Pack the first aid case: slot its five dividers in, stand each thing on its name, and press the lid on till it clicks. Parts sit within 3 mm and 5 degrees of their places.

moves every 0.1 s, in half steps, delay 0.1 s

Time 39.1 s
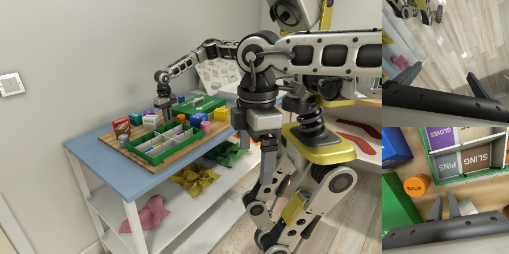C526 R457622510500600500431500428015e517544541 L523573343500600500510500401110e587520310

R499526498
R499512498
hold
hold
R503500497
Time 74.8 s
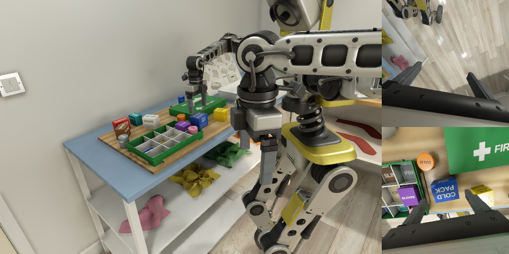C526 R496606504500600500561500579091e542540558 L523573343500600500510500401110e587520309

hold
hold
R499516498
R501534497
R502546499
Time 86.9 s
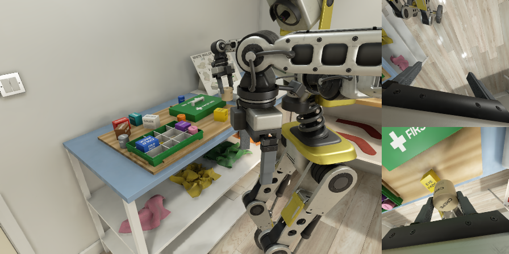C526 R528593520514597480583499556055e581543564 L523573343500600500510500401110e587519310

R394500417498528501500
R394500417499528503500
R394500417501528502500
R394502417501528502500
R395502419498528501500e380504453
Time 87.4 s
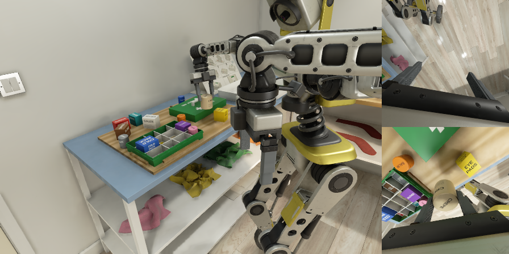C526 R501593498509597478594499533055e544545560 L523573343500600500510500401110e587519310

R395502419499528503500
R396502421501526502500
R398506422501526502500
R408516431501524502500
R424530444501520502500
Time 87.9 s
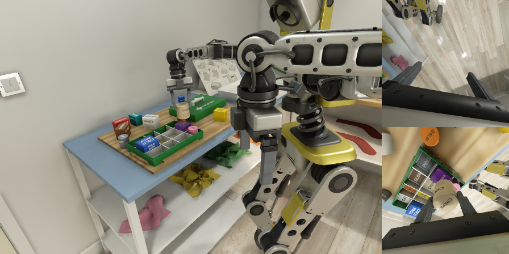C526 R474594476503597476600499510055e518546542 L523573343500600500510500401110e587519310

R453542467499512503500
R481548490
R495542504
R497528503
R498512501
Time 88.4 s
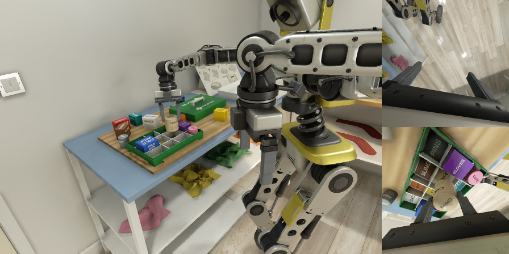C526 R466604470501597475600500503055e514550537 L523573343500600500510500401110e587519310

hold
R501500502
hold
R501502502
R501506502
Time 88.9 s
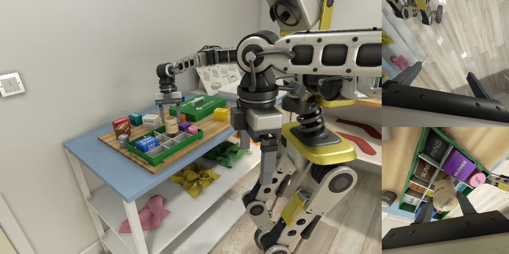C526 R466605471500597475600500503055e514550537 L523573343500600500510500401110e587519310

R500514504
R500524504
R501530502
R500536500
R500538500
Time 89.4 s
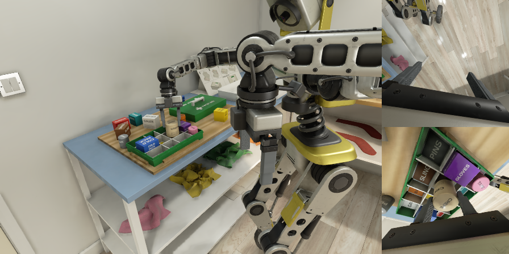C526 R466612471500597475600500503055e515553537 L523573343500600500510500401110e587519310

R500532500
R499522498e496500495
R500510500e497496497
R500502500500502500500
hold
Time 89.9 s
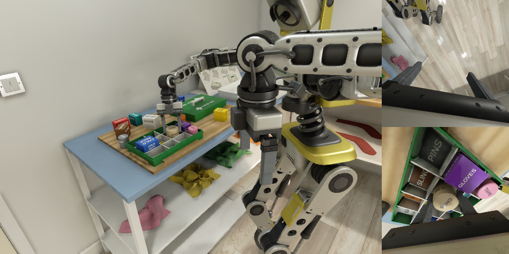C526 R466617471500597475600500502055e514554537 L523573343500600500510500401110e587519310

hold
R500502500500500500511
hold
hold
hold
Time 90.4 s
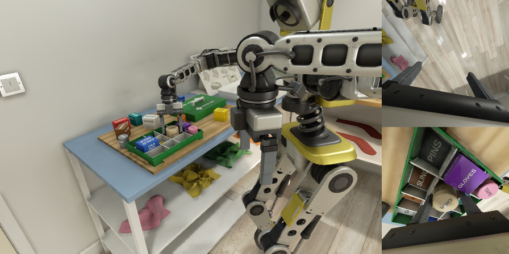C526 R466617471500597475600500502066e514554537 L523573343500600500510500401110e587519310

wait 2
R500482500
R500460500
R494440507502502499500
R486432519506504500509
R469438540514510499500
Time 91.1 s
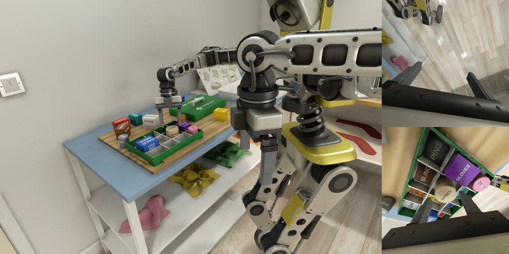C526 R465606473500597477600500500071e514550538 L523573343500600500510500401110e587519310

R450452565523516499517
R435472586529522497500
R428490595533524496500
R426498600535526495500
R426502600535526495500
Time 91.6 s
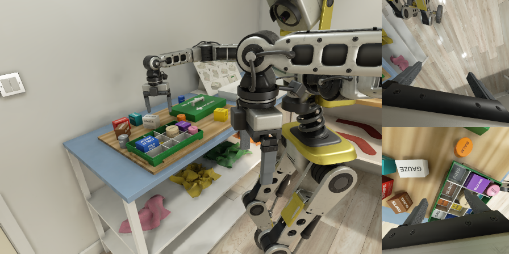C526 R448599495501600503598499481088e509544531 L523573343500600500510500401110e587519310

R433508591532524494500
R443514578528520493503
R461524554517514495500
R479534530510508498500
R492534512
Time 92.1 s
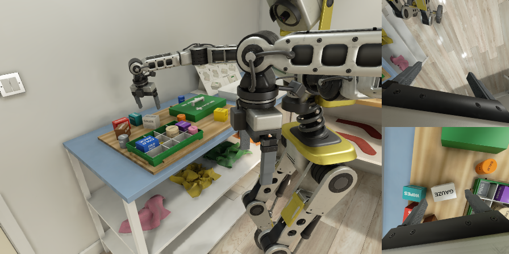C526 R435603512509597521594499465091e501546515 L523573343500600500510500401110e587519310

R497524503503500501500
R500512500
R500506500
hold
hold
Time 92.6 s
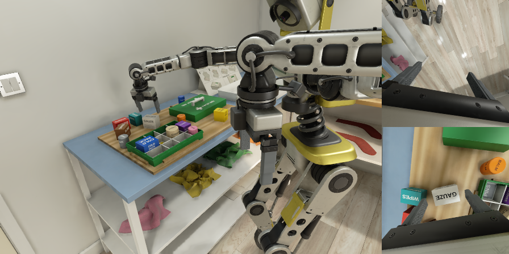C526 R435607513508597523594500465091e501547514 L523573343500600500510500401110e587519310

R499514498
R497532499500498500500
R497544499
R500546500
R500536500
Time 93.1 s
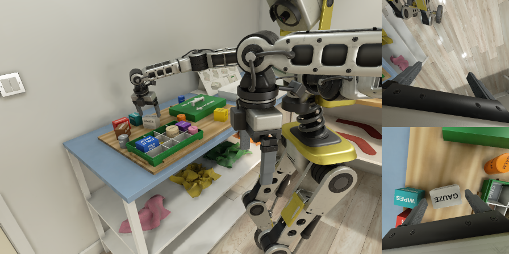C526 R435615513508597523594500466091e501551512 L523573343500600500510500401110e587519310

R500522500
R500510500
hold
hold
R500498500500500500479
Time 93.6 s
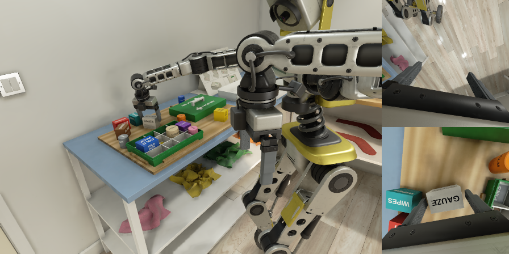C526 R435618513508597523594500466091e501553511 L523573343500600500510500401110e587519310

hold
hold
R500500500500500500497
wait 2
R500480500
R500456500
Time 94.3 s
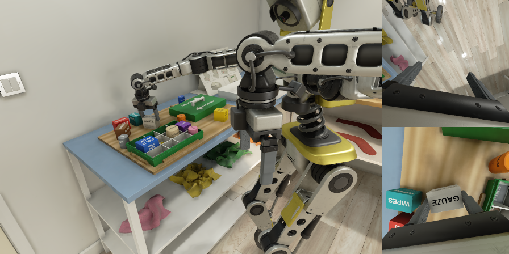C526 R435618512508597523594500466072e501552512 L523573343500600500510500401110e587519310

R498432501
R499422498
R498420484500490500500
R499428464500478500500
R494450431500458500500
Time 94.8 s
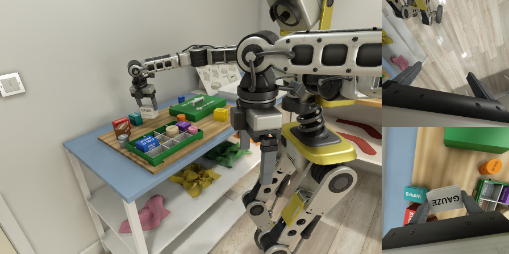C526 R435599510507597523596500471072e501543514 L523573343500600500510500401110e587519310

R491472400500438500500
R488488378500426500500
R488496371500422500500
R489502369500420500500
R491506373500422500500
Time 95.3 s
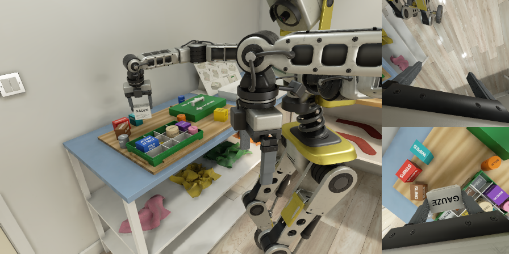C526 R432594482492597523595500531072e498540504 L523573343500600500510500401110e587519310

R491516385500432500500
R493528406500444500500
R495542444500466500500
R496548480
R499540498498498501500
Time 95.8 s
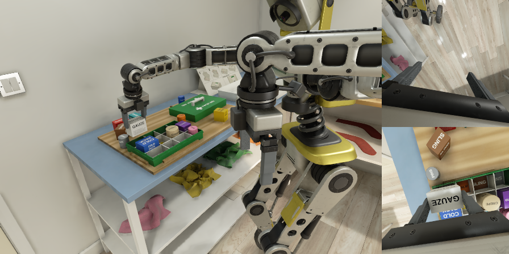C526 R430601458483597517569499572072e497545492 L523573343500600500510500401110e587519310

R500524500
R500510500
R500504500
hold
hold
